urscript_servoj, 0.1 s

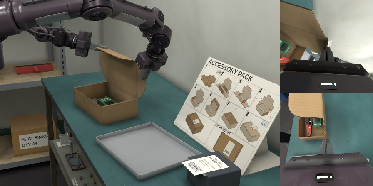R joints 106 31 -128 63 -42 49 -131, 636 -171 192, 1 52 -85, 100 0 1, 2. L joints 83 61 -113 107 17 -1 -1, 606 100 247, 69 -70 -18, 25 0 97, 2. Torso joints 781. Base. Camera -168 -1370 660, 51 78 -35, 84 -54 1
servoj([1.8416, 0.5383, -2.2412, 1.1050, -0.7259, 0.8579, -2.2816]) # right
rq_move(250) # right
servoj([1.4439, 1.0665, -1.9743, 1.8693, 0.3004, -0.0091, -0.0261]) # left
rq_move(250) # left
set_torso([0.781])
set_base([0.000, 0.000, 0.0000])

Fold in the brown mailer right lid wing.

servoj([1.8400, 0.5352, -2.2422, 1.0975, -0.7283, 0.8680, -2.2797]) # right
rq_move(255) # right
servoj([1.2803, 0.9919, -1.9883, 1.7638, 0.6367, 0.0686, -0.3066]) # left
rq_move(255) # left
set_base([0.000, 0.000, -0.0001])
